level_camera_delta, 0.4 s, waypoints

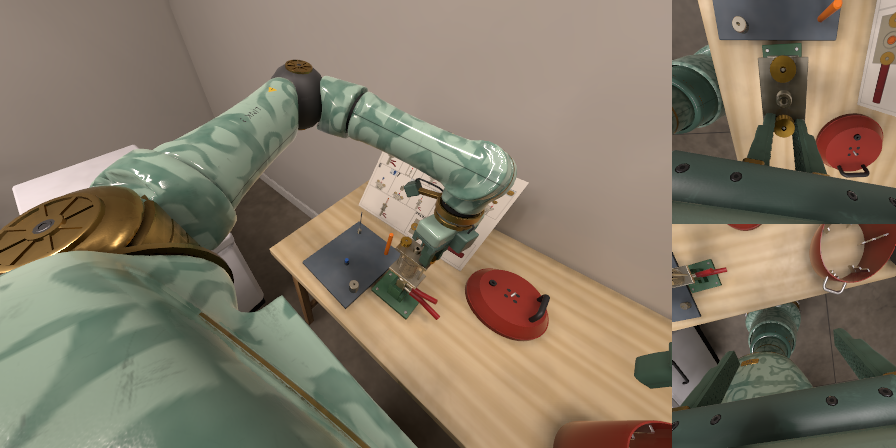R 278 192 -14, 0 100 0, 70 0 -71, 110. L 198 394 259, 0 100 0, 87 0 49, 22. Base. Camera 622, 0 75 66, 100 0 0

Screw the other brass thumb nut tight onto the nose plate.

R500500500501500500500 L500499500500528500491 B500500500
